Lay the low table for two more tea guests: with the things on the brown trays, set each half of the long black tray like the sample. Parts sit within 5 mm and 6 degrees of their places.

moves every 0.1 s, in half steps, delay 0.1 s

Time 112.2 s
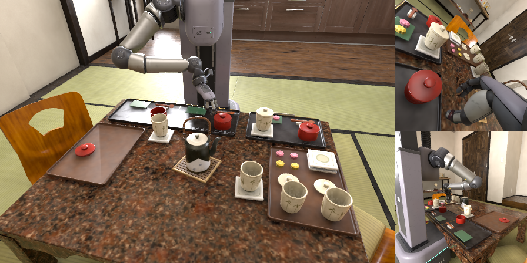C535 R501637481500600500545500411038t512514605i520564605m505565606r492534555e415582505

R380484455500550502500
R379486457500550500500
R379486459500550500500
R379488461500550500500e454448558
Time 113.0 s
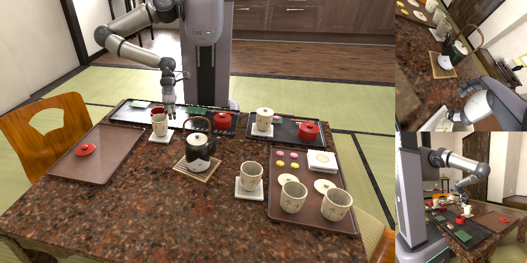C535 R465634469500600501495501400038t512514605i520564605m505565606r492534555e399565522

R376498473500550502500
R376500475500550500500
R376502475500550500500
R376504475498550500500
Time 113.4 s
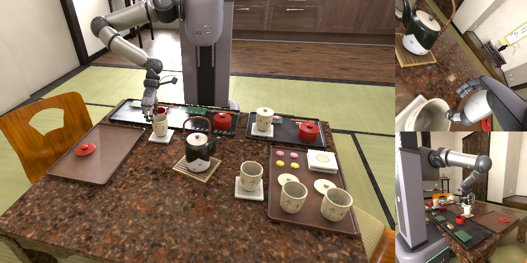C535 R445634464500600501468501405038t512514605i520564605m505565606r492534555e396558528

R376508475500550502500
R376512476500550502500
R376516476500550502500
R378520477500550500500
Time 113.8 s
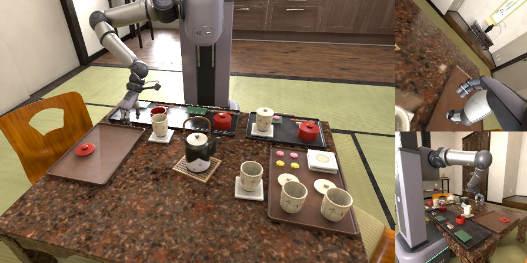C535 R425636460500600501443501418038t512514605i520564605m505565606r492534555e396555531

R378524477500550500500
R380528477500550502500e503514490
R379532479500548502500
R381536479500548502500
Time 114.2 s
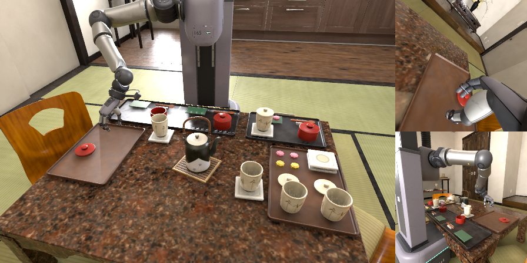C535 R403641456501600501421501439038t512514605i520564605m505565606r492534555e396556529

R381538481500550500500
R383542479500550500500
R395544482500546502500
R415542486500536502500
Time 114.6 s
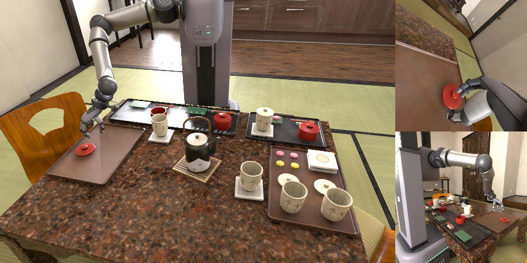C535 R387646453501600501409501460038t512514605i520564605m505565606r492534555e398561524

R441534491500526502500
R466524495
R484514499
R494506499
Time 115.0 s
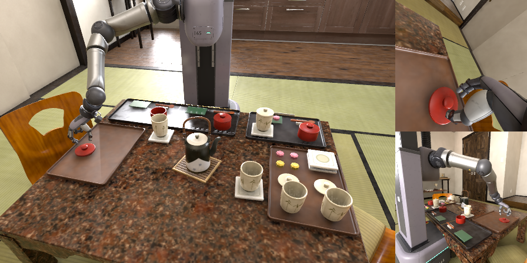C535 R377652451501600501404501473038t512514605i520564605m505565606r492534555e400564519

hold
hold
hold
R502510500t500498500i500502500m500502500
R502524498
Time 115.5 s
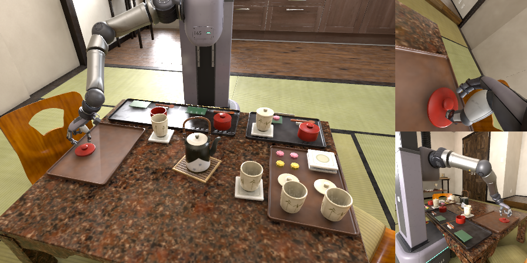C535 R377653451500600501404501473038t512514605i520564605m505565606r492534555e400564519

R502534498e513524493
R502534498
R500526502
R502518500
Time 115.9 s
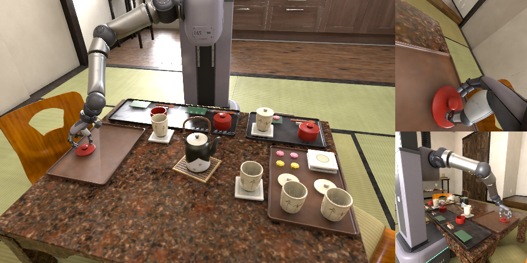C535 R377658451501600501404501473042t512512605i520566605m505566606r492534555e402568517

R500508500
hold
hold
hold
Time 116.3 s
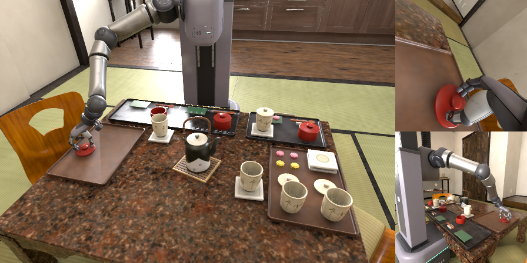C535 R377660451500600501404501473042t512512605i520566605m505566606r492534555e402569517

Rt500505500i500496500m500495500
Rt500506500i500495500m500494500
Rt500506500i500495500
Rt500506500i500495500m500494500
Rt500505500i500495500m500494500
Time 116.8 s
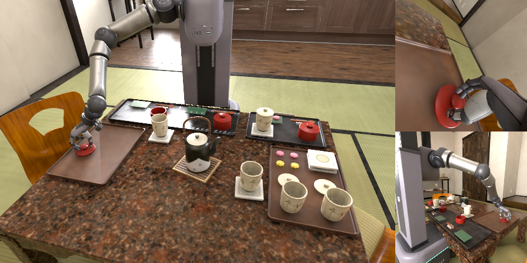C535 R377660451500600501404501473031t512518605i520561605m505561606r492534555e402569517

Rt500505500i500495500m500494500
Rt500506500i500495500m500494500
Rt500501499i500495500m500499499
Rt500503499i500499500m500498499
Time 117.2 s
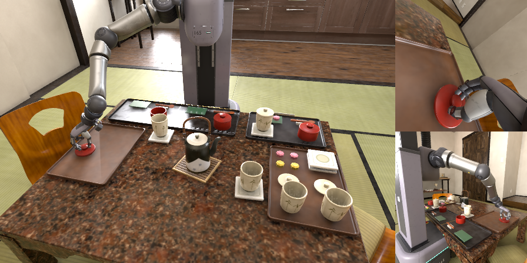C535 R377659451500600501404500473022t512521605i520556606m505556606r492534555e402569517

Rt501508498i499498499m500496498r500500499
Rt501513497i499497499m500494498r500500497
Rt501514497i499495499
R500496500m500493498
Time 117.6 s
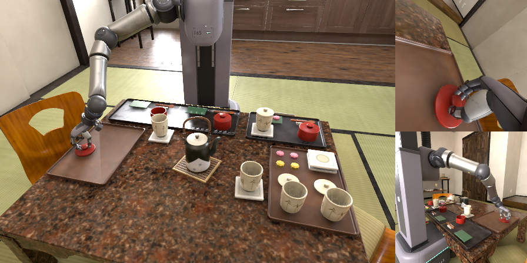C535 R377660451500600501404501473021t513522605i520555605m505555605r492534553e402569517

R500480502500502500500t501512497r500500498
R501460508500504500500i499494498r500500498
R500438526498516500500
R499424550500526500500r500500498
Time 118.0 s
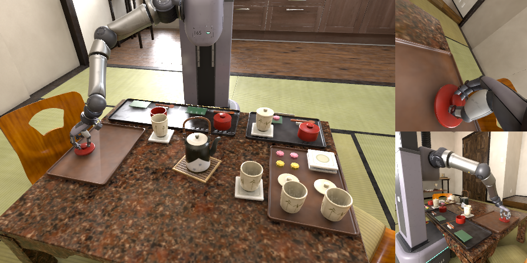C535 R377655452500600500403501476020t513522605i520555605m505555606r492534551e401566519

R498420570500536500500
R498422582500542500500
R498424590500546500500t500512497i499495499r500501498
R499428596500546500500
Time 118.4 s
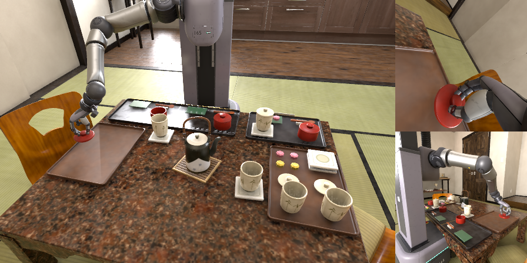C535 R376644462501600500400501494020t513522605i520555605m505555606r492534549e396557528

R499434602502546500500
R498438606502546500500
R498442608502546500500r500501499
R498444610500548500500
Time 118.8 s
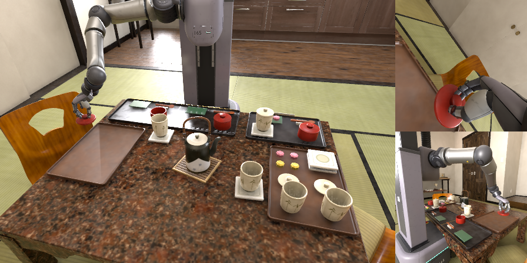C535 R376634478500600500402500519020t513522605i520555605m505555606r492535547e394548539

R498446610500548500500
R498448606500546500500
R499452594502540500500e511448555
R501460578502532500500
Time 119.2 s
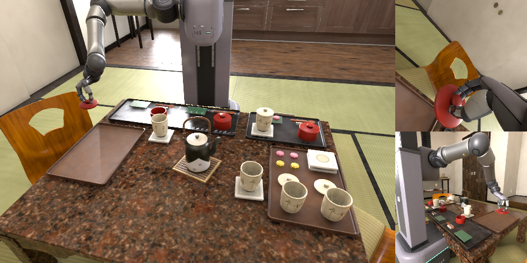C535 R375625495500600499410500543020t513522605i520555605m505555606r492536547e395540550

R501474550502522500500
R500486526
hold
hold
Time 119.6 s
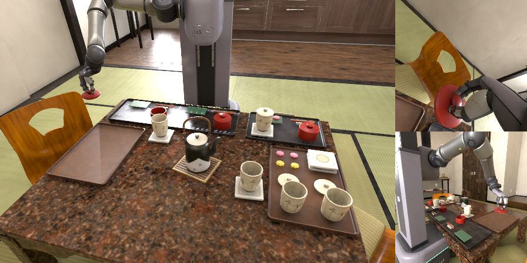C535 R375622504500600500416500554020t513522605i520555605m505555606r492536547e396536554

hold
B499501501
R502498500 B495508509
B486520524
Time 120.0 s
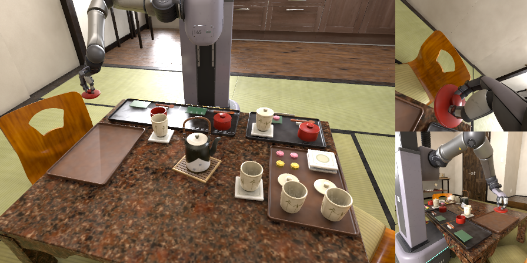C535 R378622502501600500415500553020t513523605i520555605m505555606r492536547e398536553

B477532539
B471539548
B471540549
B475534542
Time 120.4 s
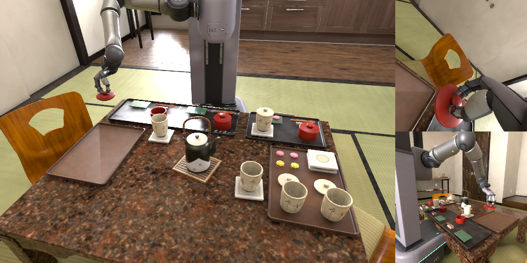C535 R400621497500600500409500542020t513522605i520555605m505555606r492536547e414536550

B483523529
B493511513
B500509507
B505520512
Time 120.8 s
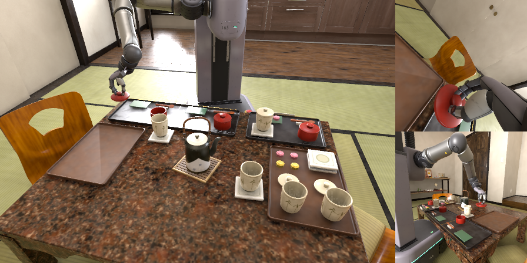C535 R412622494501600500407501536020t513523605i520555605m505555606r492536547e423536548

R504496498500500500500 B507537522
B508550529
B508556532
B507555532
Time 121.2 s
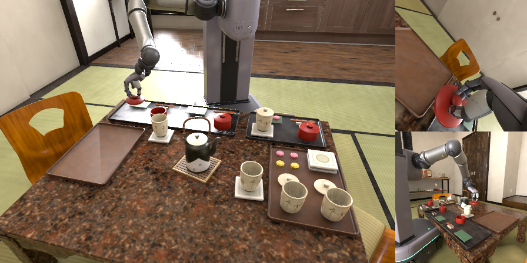C535 R437621485500600500404500529020t513522605i520555605m505555606r492536547e444536539

B507549529
B505538523
B504523514
hold
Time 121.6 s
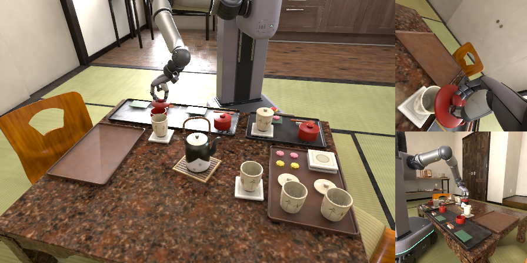C535 R461621478500600500402500522020t513522605i520555605m505555606r492536547e463536533

hold
hold
hold
hold
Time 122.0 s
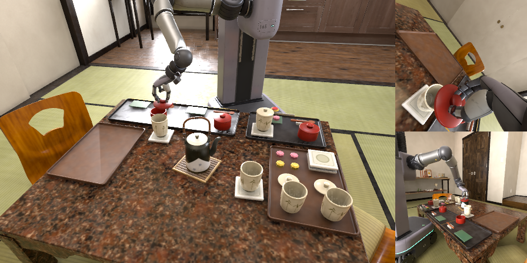C535 R460622478501600500403500522020t513522605i520555605m505555606r492536547e463536533

hold
hold
R494506520500508500500
R486514541500518500500
R473526570500530500500
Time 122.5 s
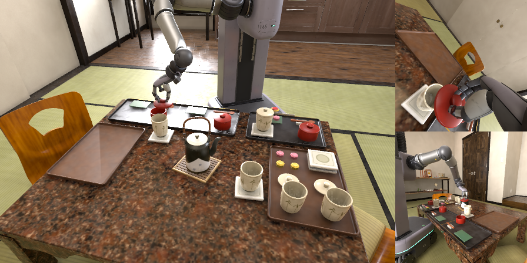C535 R459622481501600500403501526020t513522605i520555605m505555606r492536547e463535534

R465536591500540500500t499511497
R460546603500546500500
R460554609500550502500
R462562603502550502500
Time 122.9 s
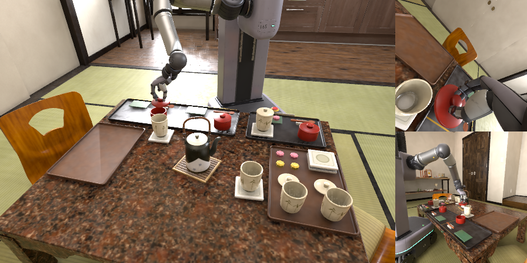C535 R453629495501600500412501547020t512522605i520555605m505555606r492536547e463533538

R465568595502548502500
R471566576500542500500
R479560556500532500500
R489544533500520500500
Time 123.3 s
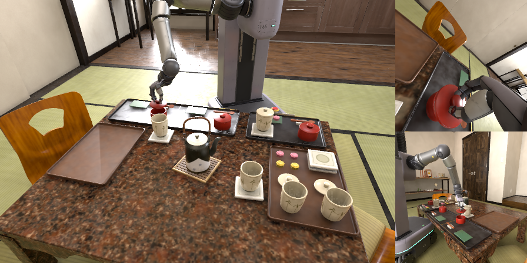C535 R448641509500600500427500568020t512522605i520555605m505555606r492536547e463536537

R494528518
hold
hold
hold
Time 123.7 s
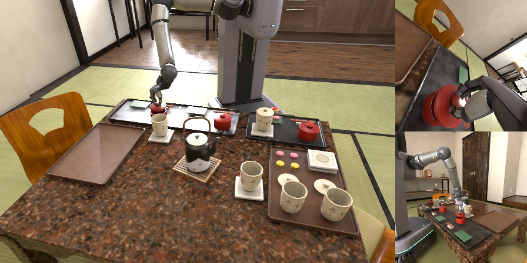C535 R447644511500600500429500570020t512522605i520555605m505555606r492536547e463537535

hold
R500516498
R500530498t501512497
R500534498
R500526500
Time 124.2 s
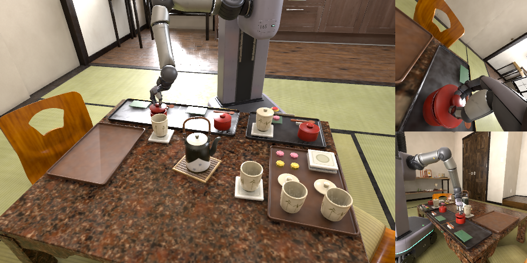C535 R447647511500600500429500570020t512522605i520555605m505555606r492536547e463540532

R500516500
hold
hold
hold
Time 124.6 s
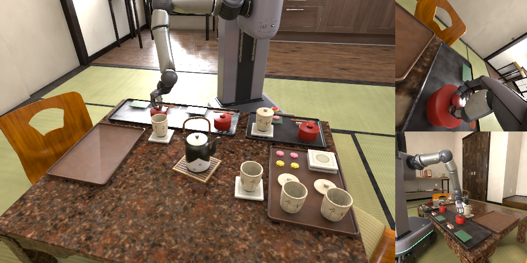C535 R447649511500600500429500570021t512522605i520555605m505555606r492536547e463541531

Rt501509498i500496499m500495498
Rt500503500i500499500m500498500
Rt500499500i500501500m500501500
Rt500498500i500502500m500502500
Rt500497500i500504500m500504500
Rt500495500i500505500m500505500
Rt501491500i499510500m500510500r500499504
Rt501491500i499509500m500510500r500498505
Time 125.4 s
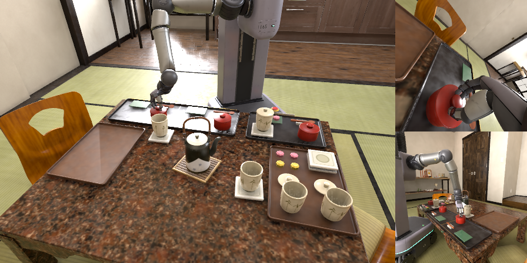C535 R447649511500600500429500570031t512518605i520560605m505561605r492535548e463541531

Rt501492500i500508500r500498506
Rm500505500r500499505
R500496500i500501499
R500478500t500501500i500498500m500501501r500500502e499486510
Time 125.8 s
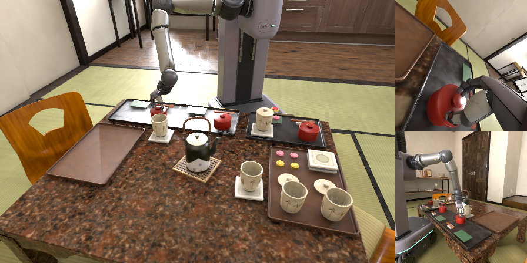C535 R447650511500600500429500570045t513510605i520568605m505567605r492533554e463541531

R504456498t500506499m500499500e500468518
R524444484500488500500t500511499i500497500m500495499r500501499e500466524
R545442470500476500500t500502500i500498500m500497500r500500501
R569450452500462500500t500502500i500498500r500500501
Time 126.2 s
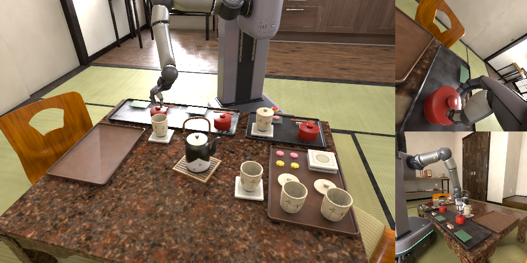C535 R451641508500600500424500565035t513517604i520565605m505564605r492534555e463536534

R582458443500454500500t500497500i501500500
R590468438500450502500
R592472436500450502500
R594478436500448500500
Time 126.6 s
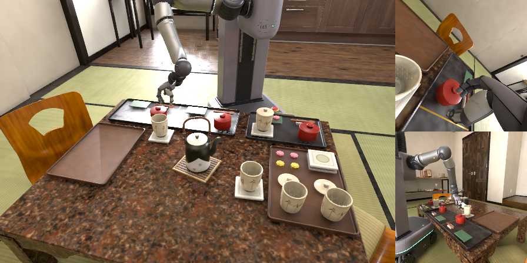C535 R463637500500600500411500545037t513515604i520565605m505565605r492534556e463537533

R594482436500448500500i499500500
R594486436500448500500
R592490436500448500500
R592494436498448500500
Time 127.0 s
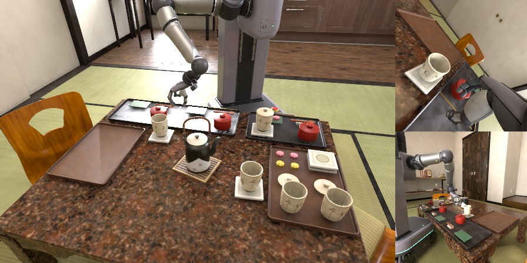C535 R480634488500600500401500514037t513515604i520565605m505564605r492534556e464542527

R592498436498448500500
R592500438500448500500
R592504436500448500500
R592506436500448500500
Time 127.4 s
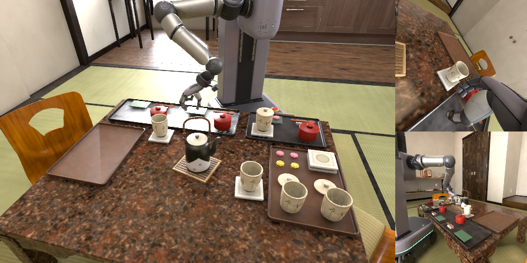C535 R494635478500600500401500485037t513515604i520565605m505564605r492534556e466549519

R592508436500448500500
R594510438500448500500
R594510438500448500500
R592510438498448500500e537544451
